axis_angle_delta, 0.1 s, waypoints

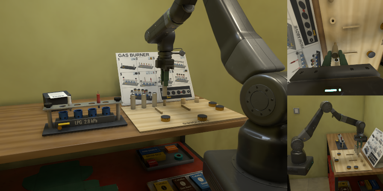R 642 171 125, 0 0 -100, -97 -25 0, 23. Base. Camera -409 337 325, 97 -6 -24, -6 -100 -1

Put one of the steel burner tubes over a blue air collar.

position: -0.9 2.1 3.0; rotation: -0.38 0.28 -0.88 0.3; gripper: 0.0
base: 0.0 0.0 0.0
